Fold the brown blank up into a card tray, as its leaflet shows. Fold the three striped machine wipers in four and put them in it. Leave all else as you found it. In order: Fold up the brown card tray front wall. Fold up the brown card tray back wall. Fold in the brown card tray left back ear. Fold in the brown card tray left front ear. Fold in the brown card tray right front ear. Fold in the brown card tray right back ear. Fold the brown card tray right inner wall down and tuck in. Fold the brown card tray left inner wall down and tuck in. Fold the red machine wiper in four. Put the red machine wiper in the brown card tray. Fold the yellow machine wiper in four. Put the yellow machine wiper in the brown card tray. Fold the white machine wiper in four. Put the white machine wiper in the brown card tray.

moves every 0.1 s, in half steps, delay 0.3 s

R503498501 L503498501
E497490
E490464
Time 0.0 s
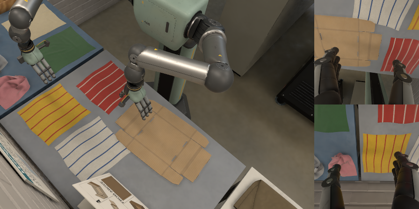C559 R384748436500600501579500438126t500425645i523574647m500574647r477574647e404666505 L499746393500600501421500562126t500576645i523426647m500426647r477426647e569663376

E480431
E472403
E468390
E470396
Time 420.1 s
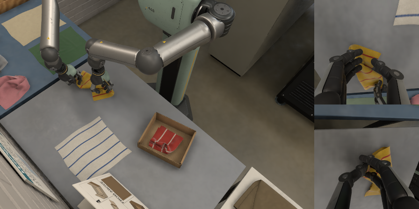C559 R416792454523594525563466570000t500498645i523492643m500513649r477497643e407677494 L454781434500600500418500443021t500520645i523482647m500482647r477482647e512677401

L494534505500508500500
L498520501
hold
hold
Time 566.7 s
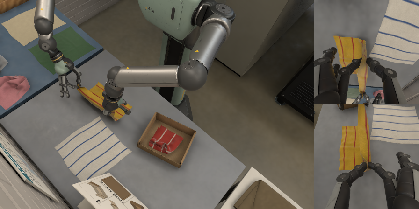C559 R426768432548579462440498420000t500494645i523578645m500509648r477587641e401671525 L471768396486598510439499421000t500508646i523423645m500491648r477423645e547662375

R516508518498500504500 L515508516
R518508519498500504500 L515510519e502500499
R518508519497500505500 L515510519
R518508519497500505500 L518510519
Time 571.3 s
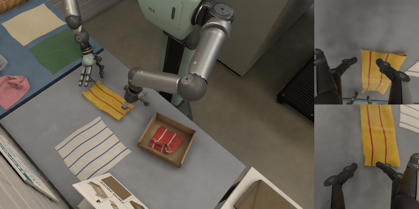C559 R444790459530582451443475422045t500468645i523601630m500530646r477603629e405683551 L493789421486598511439500421045t500532645i523399631m500469646r477399631e550676373

R480456503 L508458481
R487454493 L498456484
R492454483 L488454484
R497460480 L484458487
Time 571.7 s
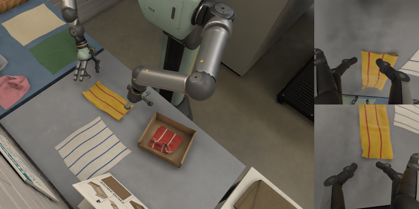C559 R438783463530582451443474422045t500468645i523601630m500530646r477603629e407679559 L497782417486598511439500421046t500532645i523399631m500469646r477399631e556670371

R499476486 L492476493
R501490494 L497490500
hold
hold
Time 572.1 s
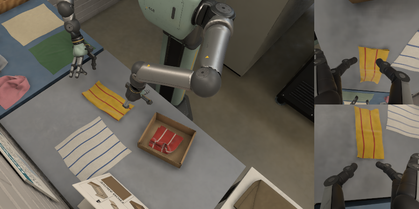C559 R436774460530582451443475422045t500468645i523601630m500530646r477603629e408677561 L494773414486598511439500421046t500532645i523399631m500469646r477399631e558664371

hold
Lt500506502i500502501m500494502r500502501
Lt500520504i500511508m500483503r500511508
Lt500535503i500516511m500468503r500515511
Lt500534499i500518510m500467499r500518510
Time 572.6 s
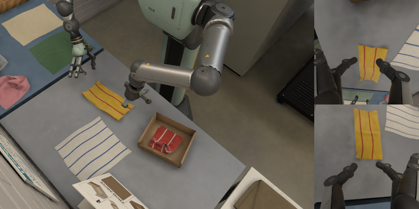C559 R435772459530582451443475422045t500468645i523601630m500530646r477603629e407677560 L494772413486598511439500421046t500532645i523399631m500469646r477399631e558663371

Lt500528497i500511506r500512506
Lt500517495i500505501m500485496r500506502
Lt500509497
Lt500503498m500495499
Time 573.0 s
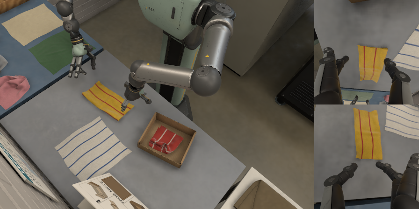C559 R435773459530582451443475422045t500468645i523601630m500530646r477603629e407677560 L494772413486598511439500421090t500554649i523415642m500447650r477413642e558663371

Lt500500499i500503499m500502500r500503499
L498498501500494500500t500496499i500507500m500506500r500508500
L494498502500488500500t500493500i500510501m500510500r500511501
L491500505499484498500t500490500i500510500m500510500r500511500
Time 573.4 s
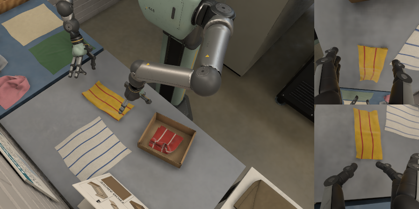C559 R435773459530582451443475422045t500468645i523601630m500530646r477603629e407677560 L494772413486598511439500421126t500574645i523425647m500428647r477424647e558663371

R503498500 L489500506500482497500t500489500i500511500m500511500r500510500
L488498507500480497500t500491500i500511500m500511500r500510500
L488498507500478497500t500493500i500511500m500511500r500510500
L488500507500476497500t500494500i500511500m500511500r500511500
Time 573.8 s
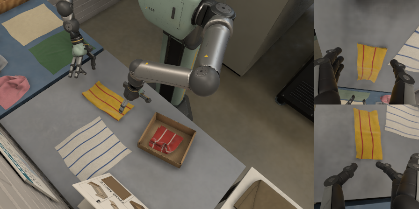C559 R435772459530582451443475422045t500468645i523601630m500530646r477603629e407677560 L492772414486599510445500417114t500568645i523434647m500437647r477435647e556664371

L486502508499476496500t500494500i500511500m500511500r500511500e470500511
L485500510499476496500t500493500i500512500m500512500r500511500
L482500509499474496500t500492500i500512500m500512500r500512500
L482500509500472497500t500491500i500512500m500512500r500512500
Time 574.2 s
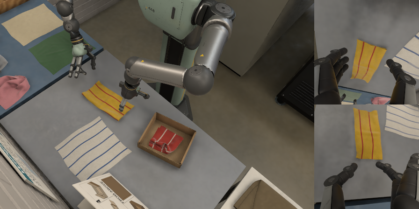C559 R435772459530582451443475422045t500468645i523601630m500530646r477603629e407677560 L489772415487599508459502409092t500559645i523448647m500450647r477447647e552665373

L482502509500470497500t500490500i500511500m500505500r500512500
L483502508499470496500t500490499i500505500m500505500r500505500
L482502509499470496500t500490499i500504500m500503500r500505500
L480502510499470496500t500490500m500503500
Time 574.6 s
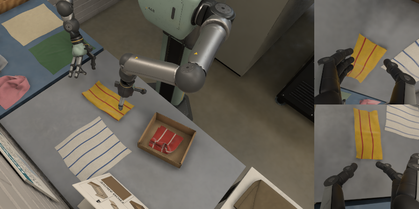C559 R435773459530582451443475422045t500468645i523601630m500530646r477603629e407677560 L485773417490599505478503403070t500551646i523461647m500463647r477461647e545666375

L480504510499470496500t500490500i500502500
L480504510499468496500t500497500i500503500m500503500r500503500
L480502510499468496500i500501500m500501500r500501500
L480504510500470497500t500498500
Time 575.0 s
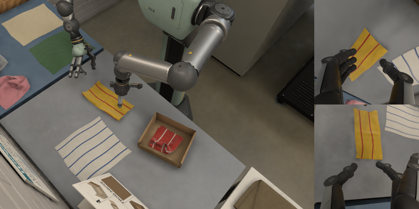C559 R435772459530582451443475422045t500468645i523601630m500530646r477603629e407677560 L480774419492600503501503400055t500540645i523468647m500468647r477468647e539668378

L480504510500470497500t500496499i500502499m500501499r500501499e472506519
Re497496492 L480504510499468496500t500490498i500504499m500504499r500504499
L480504510499470496500t500498500i500499500m500499500r500499500
R503498500498500501500 L482506509499472496500
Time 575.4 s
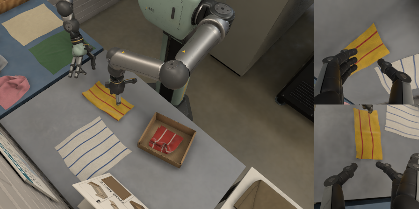C559 R435772459530582451443475422045t500468645i523601630m500530646r477603629e407677560 L475775421495600501524502403050t500537645i523469647m500469647r477470647e533671382

R504500502 L482508509499470496500t500502501
L482506509499472498500i500499500m500499500
L485508510500474500500
L485512510501474502500
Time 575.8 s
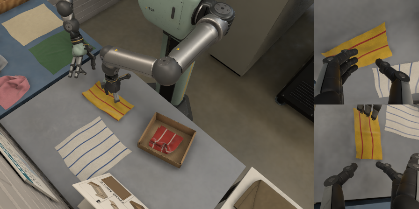C559 R435773459530582451443474422045t500468645i523601630m500530646r477603629e407676560 L471776423499600500546501411044t500532644i523470646m500470647r477470647e527672386

L485516510500474500500
L486518508498476501500
L488518507498478501500
L488516507500480500500
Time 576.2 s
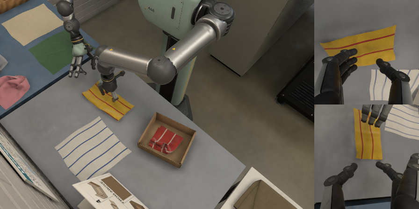C559 R435772459530582451443474422045t500468645i523601630m500530646r477603629e407676560 L466778425500600500563500422046t500533645i523469646m500469647r477469647e523676389

L489516506501480502500
L492514506500482503500
L492512506498486501500
L497506505500492500500
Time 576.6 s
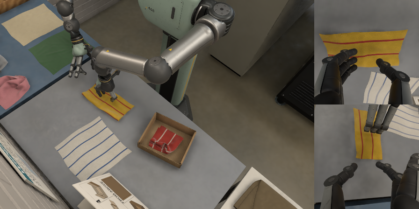C559 R435772459530582451443474422045t500468645i523601630m500530646r477603629e407676560 L463783426500600500575500434046t500533645i523469646m500469647r477469647e520680392

hold
hold
hold
L502504499
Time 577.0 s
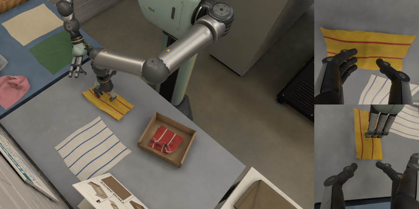C559 R435772459530582451443474422045t500468645i523601630m500530646r477603629e407676560 L461785428500600500582500443046t500533645i523469646m500469647r477469647e519683394

L502510499
L503516500
L503518500
L503520500
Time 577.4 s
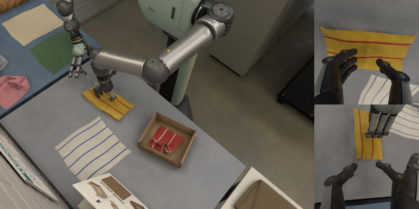C559 R435772459530582451443474422045t500468645i523601630m500530646r477603629e407676560 L461786427500600500582500443046t500533645i523469646m500469647r477469647e519683394

L502520499
L500518500
L501512502
hold
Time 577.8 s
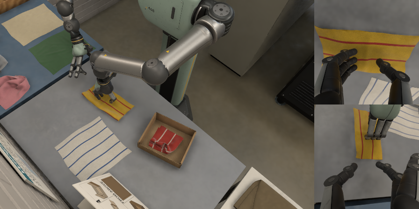C559 R435772459530582451443474422045t500468645i523601630m500530646r477603629e407676560 L461790427500600500582500443046t500533645i523469646m500469647r477469647e519686395

L503500500
hold
hold
hold
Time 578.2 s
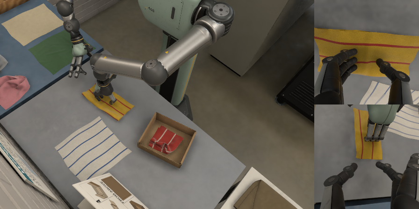C559 R435772459530582451443474422045t500468645i523601630m500530646r477603629e407676560 L460793427500600500582500443046t500533645i523469646m500469647r477469647e518688396

L503502500
L503504500
L504504502
L503504500
L503504500
L503504500
